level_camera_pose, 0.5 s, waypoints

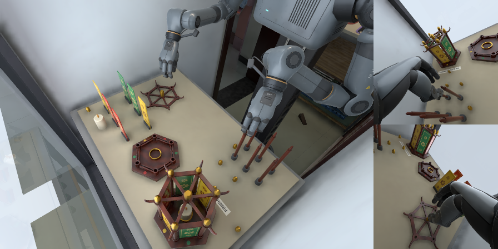R -48 581 742, 2 100 0, -40 0 -92, 28, tips 17 24 123, 26 69 124, 6 69 124, -13 40 67. L 223 513 393, -1 100 -2, 46 2 89, 26, tips 17 -25 124, 25 -68 125, 6 -68 125, -13 -40 67. Base. Camera 748, 3 79 61, 100 -4 0
R488645435502600500460500408028t500500500i500500500m500500500r500500500 L556628348499600498546502589026t500500500i500500500m500500500r500500500 B500500500

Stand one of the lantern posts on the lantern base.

R488645436502600499460500408030t500499500i500501500m500501500 L555636349499600498546502589018t500495500i500505500m500505500
